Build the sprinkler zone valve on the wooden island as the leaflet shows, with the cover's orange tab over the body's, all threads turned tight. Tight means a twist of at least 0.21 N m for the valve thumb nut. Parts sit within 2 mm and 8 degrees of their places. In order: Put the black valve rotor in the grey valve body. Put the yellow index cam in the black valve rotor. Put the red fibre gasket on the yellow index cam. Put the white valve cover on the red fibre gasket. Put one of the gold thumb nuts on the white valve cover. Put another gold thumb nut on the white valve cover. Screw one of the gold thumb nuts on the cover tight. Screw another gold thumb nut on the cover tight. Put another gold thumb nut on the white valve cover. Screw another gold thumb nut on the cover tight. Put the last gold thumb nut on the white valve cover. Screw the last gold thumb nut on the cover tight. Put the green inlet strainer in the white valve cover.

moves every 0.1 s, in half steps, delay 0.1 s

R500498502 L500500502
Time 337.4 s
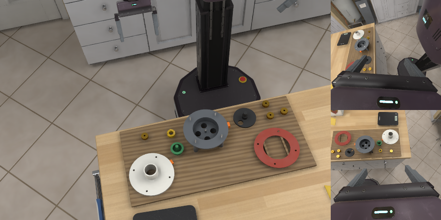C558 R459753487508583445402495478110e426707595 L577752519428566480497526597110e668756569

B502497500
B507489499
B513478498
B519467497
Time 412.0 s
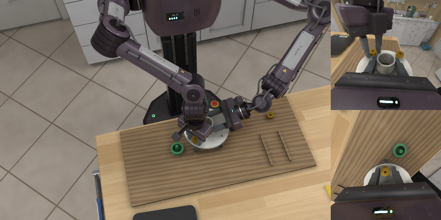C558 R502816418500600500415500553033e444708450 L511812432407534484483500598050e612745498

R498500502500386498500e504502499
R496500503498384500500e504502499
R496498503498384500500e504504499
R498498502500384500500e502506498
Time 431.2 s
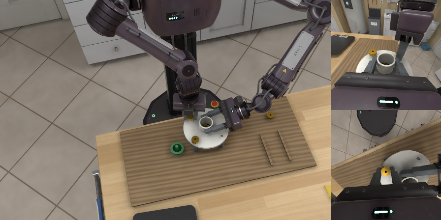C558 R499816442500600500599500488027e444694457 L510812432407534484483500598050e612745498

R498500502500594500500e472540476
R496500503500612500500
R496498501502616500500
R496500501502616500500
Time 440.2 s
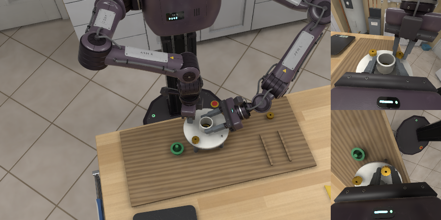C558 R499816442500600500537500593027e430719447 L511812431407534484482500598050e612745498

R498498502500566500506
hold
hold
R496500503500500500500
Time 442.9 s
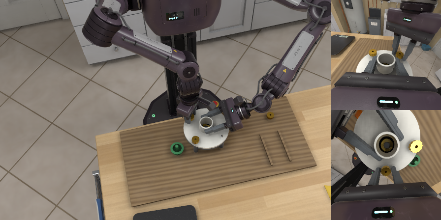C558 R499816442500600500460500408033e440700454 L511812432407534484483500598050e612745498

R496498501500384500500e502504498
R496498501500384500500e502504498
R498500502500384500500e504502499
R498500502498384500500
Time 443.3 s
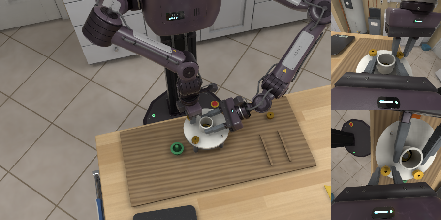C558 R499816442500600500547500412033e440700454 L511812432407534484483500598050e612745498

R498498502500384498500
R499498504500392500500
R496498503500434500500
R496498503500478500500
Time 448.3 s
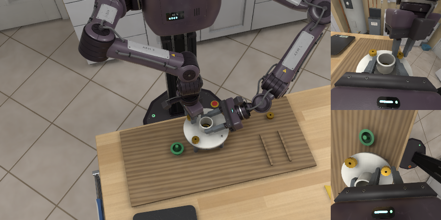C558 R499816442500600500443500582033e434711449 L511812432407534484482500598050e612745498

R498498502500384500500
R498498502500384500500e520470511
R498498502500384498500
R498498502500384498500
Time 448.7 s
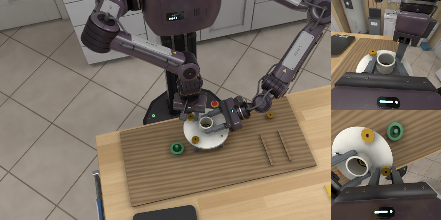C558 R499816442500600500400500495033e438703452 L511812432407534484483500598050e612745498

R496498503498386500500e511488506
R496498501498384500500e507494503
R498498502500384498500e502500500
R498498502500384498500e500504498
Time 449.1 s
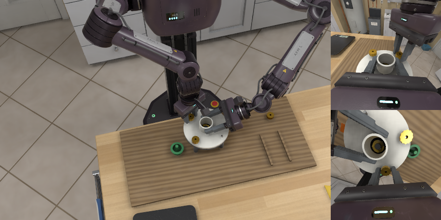C558 R499816442500600500433499426033e440701453 L511812432407534484483500598050e612745498

R498500502500384500500e504500499
R498500502500384500500e504504497
R498498500500384500500e502500500
R496498501500384500500e502502500
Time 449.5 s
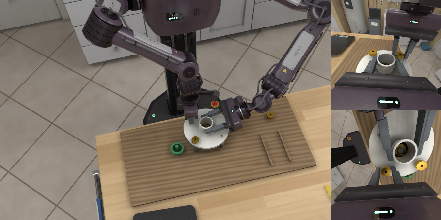C558 R499816442500600500527500404033e440700454 L511812432407534484483500598050e612745498

R496498503500384498500e502502500
R498500502500386498500e504500499
R498498502498384500500
R499498504500392500500
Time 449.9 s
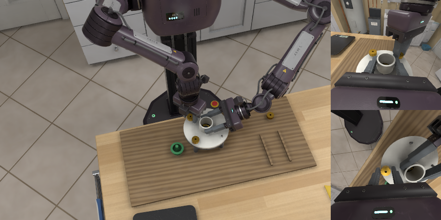C558 R499816442500600500587500450033e440700454 L511812432407534484483500598050e612745498

R499498504500434500500
R498500502500478500500
R496500501
hold
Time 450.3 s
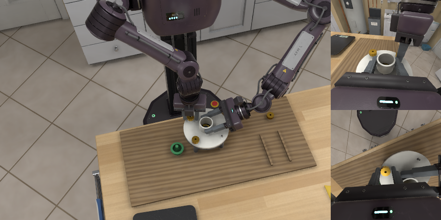C558 R499816442500600500599500490033e443697456 L511812432407534484483500598050e612745498

R496498503500502500467
hold
hold
hold
hold
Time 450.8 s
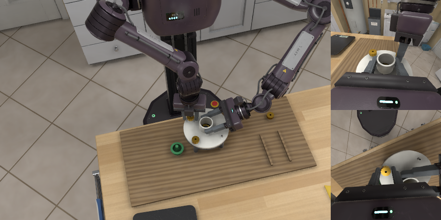C558 R499816442500600500599500489033e443697456 L511812432407534484483500598050e612745498

hold
R498498502500508498500
R498498502500548500500
R498500502500592500500
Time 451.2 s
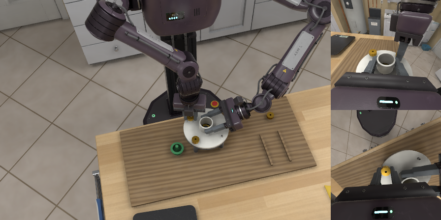C558 R499816442500600500599500486025e442697455 L511812432407534484483500598050e612745498

R498500502500612500500
R498500500500614500500
R498500500500614500500
R498500500500616500500e486530488
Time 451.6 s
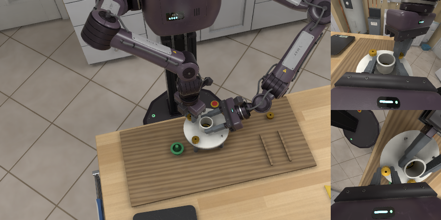C558 R499816442500600500560500420025e438703452 L511812432407534484483500599050e612745498

R498500500500616500500
R498500500500616500500
R498500502500614500500
R498500502500614500500e491528491
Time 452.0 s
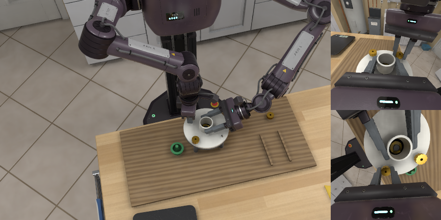C558 R499816442500600500475500403025e434710450 L511812432407534484483500598050e612745498

R498500502502616500500
R498500502502616500500
R498500502500614500500e497524494
R498500502500614500500
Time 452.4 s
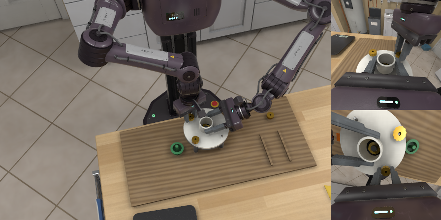C558 R499816442500600500409500458025e431716448 L511812432407534484483500598050e612745498

R498500502500616500500e502510498
R498500502502616500500e504502499
R498500502502614500500e504502499
R498500502500614500500e504502499
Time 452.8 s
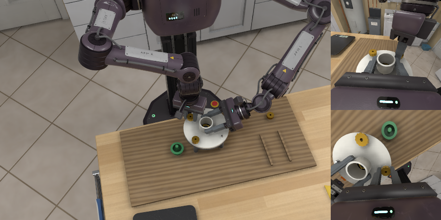C558 R499816442500600500416500554025e431719447 L511812432407534484483500598050e612745498

R498500502500616500500e500508498
R498500502500608500500e502500500
R498500500500566500500
R498500500500524500500
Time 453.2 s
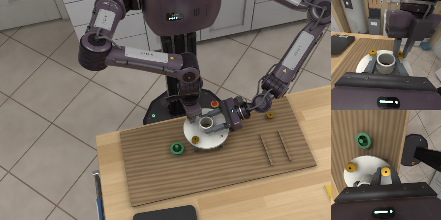C558 R499816442500600500475500597025e431719447 L511812432407534484483500599050e612745498

hold
hold
R498500500500534500500
R498500500500564500500e495512497
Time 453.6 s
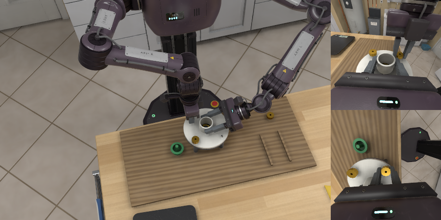C558 R499816442500600500484500599025e431719447 L511812432407534484483500599050e612745498

R498500500500574500500e502496500
R498500500500576500500e506492501
R498500500500576500500
R498500500500578500500
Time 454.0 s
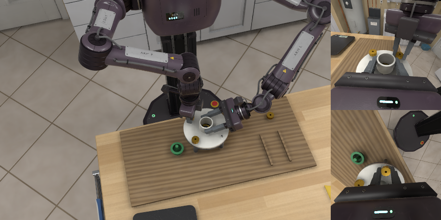C558 R499816442500600500541500591025e431719447 L511812432407534484483500599050e612745498

R498500500500578500500e502498500
R496500501500572500500
R496500503500544500500e500498500
R496498503500518498500
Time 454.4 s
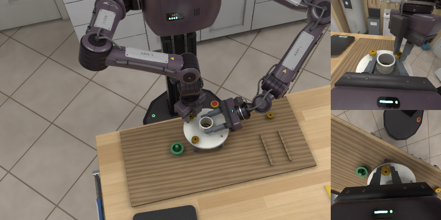C558 R499817442500600500579500562027e431720447 L511812432407534484483500599050e612745498

hold
hold
R498498500500500500510
R498498500500500500506
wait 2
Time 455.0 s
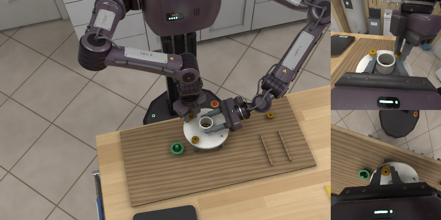C558 R499817442500600500583500556027e430719447 L510812432407534484483500599050e612745498

hold
hold
R497496505
R497484505
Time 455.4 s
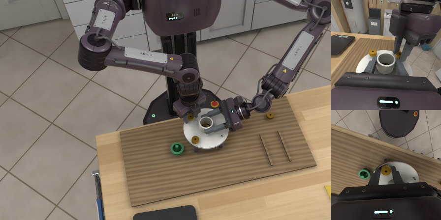C558 R499816442500600500583500555033e430719447 L510812432407534484483500598050e612745498

R498468500500498500503
R501448492500486500500
R503434479500472500500e508446515
R505444465500456500500e517440518
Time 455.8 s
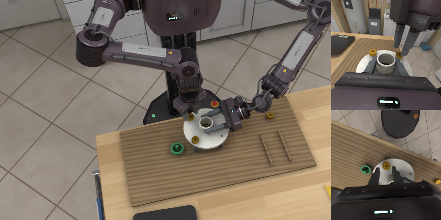C558 R499808440500600500579500562036e429716448 L510812432407534484483500598050e612745498

R506464455500442500500e522458513
R505484451500436500500
R505494451500434500500
R505498451498434500500
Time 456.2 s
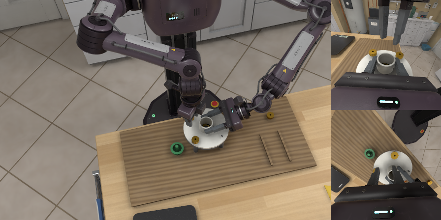C558 R501801428500600501538499592036e434705451 L510812432407534484483500598050e612745498

R505502453498436500500
R504516461500438500500
R502532469500442498500
R500538484498460498500
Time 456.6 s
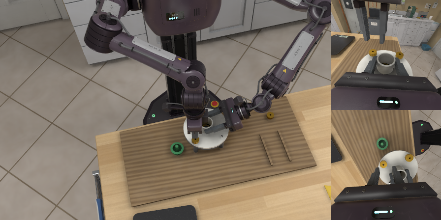C558 R502805419500600501492499600036e440706451 L510812432407534484483500598050e612745498

R498532498498480500500
R496516503
hold
hold
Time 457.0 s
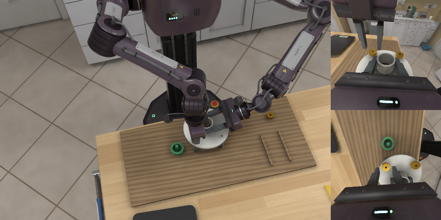C558 R502809418499600500483500598036e442708450 L510812432407534484483500598050e612745498

hold
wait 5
R498506502500506498500
R501514504500510498500
R499520504500514500500
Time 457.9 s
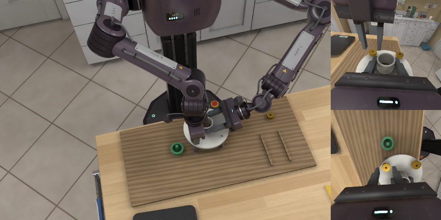C558 R502811418500600500486500599036e441708450 L511812432407534484483500598050e612745498

R498522502500516500500
R498522502
R498518502
hold
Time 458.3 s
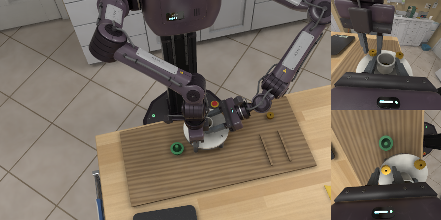C558 R502816418500600500494500600036e442712449 L511812432407534484483500598050e612745498

R498502502
R498498502500500500464
hold
hold
hold
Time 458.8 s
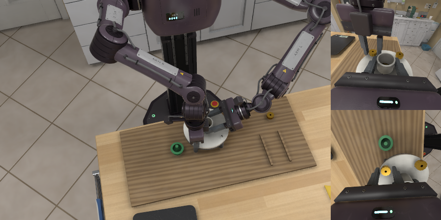C558 R502816418500600500494500600033e442713449 L511812432407534484483500598050e612745498

hold
hold
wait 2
R498498502500522500500
R496498503500540500500
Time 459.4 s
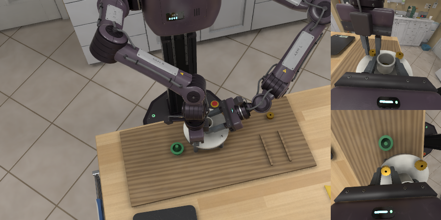C558 R502816418500600500495500600026e442713449 L511812432407534484483500599050e612745498

R496498501500532500500
hold
hold
R498498500500502500510 L498498502500498500527
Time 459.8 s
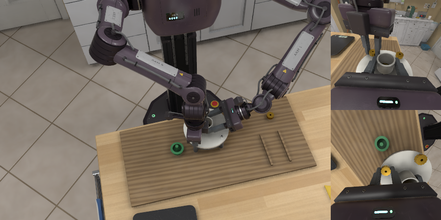C558 R502816418500600500512500599027e441714448 L511812432407534485484500599050e612745498

R498498500500502500506
hold
hold
R499500504
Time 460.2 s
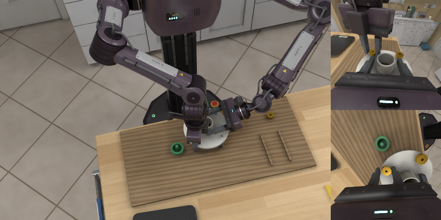C558 R502816418500600500513500599033e441714448 L511812432407534484483500599077e612745498

hold
R498496502 L500498502
R498484502 L508488503
R498466502500498500539 L521478505500496498464
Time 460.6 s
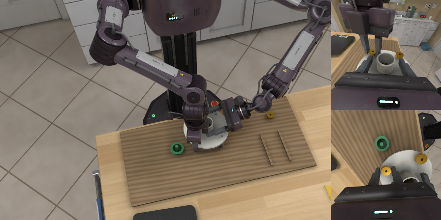C558 R502815418500600501513500599033e441714448 L512811432407534484483500598077e613744499

R497444505498486500500e498462512 L542476508501482490500
R497426505498468500500 L562482511503464481500
R497428505500442500500 L568494512509452476500e535474574
R498440502500418502500 L564506511513444476500e526480565
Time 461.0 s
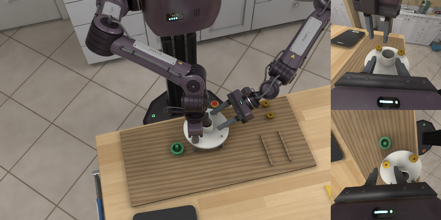C558 R502803418500600500495500600053e440707451 L522808433416543467464500593048e619740509

R496452501499410504500 L558512508517442475500e517484550
R494458503497410507500 L554514508519442475500
R491464509493408507500 L552512507521440479500
R488470518489408508500 L552510511523440480500
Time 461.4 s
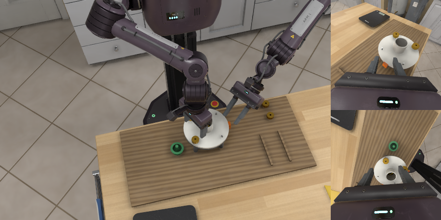C558 R502791419496600496426500567072e442693458 L537811435451564441423499563041e623736523

R483480525485410508500e493456533 L551510515526442482500
R482488527483412507500e483458535 L547510515528442486500
R482498529478412503500e470466529 L546510513529440490500
R484506527474414500500e445488512 L546508513529440494500
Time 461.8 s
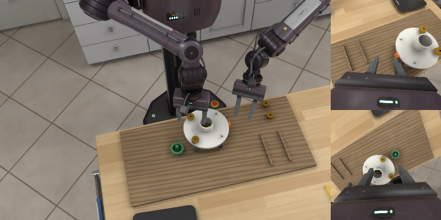C558 R499789424498598482401500512072e440686464 L547813438482579441404499529041e622734519

R487514522469416494500e430506502 L545508516530440496500
R492520517468416489500e405532490 L543508520532440497500
R498524512467418481500e373578474 L544506522531442502500
R499528506468422474500e360602484 L541506520529442506500
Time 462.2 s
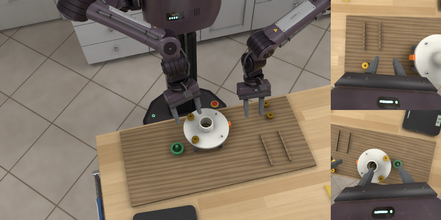C558 R498792428522591465414501448072e424686465 L558815442506590458401499484041e616730505

R500526502470430472500e372596509 L537508521528444510500e486484476
R503524504473434468500e390590524 L536508523526448510500e490476487
R507526507478432463500e405596528 L538508523524450513500e498488498
R511528506483430454500e423618525 L542516524523448517500e505504507
